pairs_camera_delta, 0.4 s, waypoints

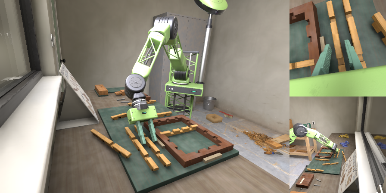R 19 176 571, 26 90 -35, -90 9 -43, 37. Base. Camera 365, 5 -96 -29

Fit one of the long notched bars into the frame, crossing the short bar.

position x=+0 y=+0 z=+0 grip=-37 | base forward=+0 left=+0 turn_left=+0.0
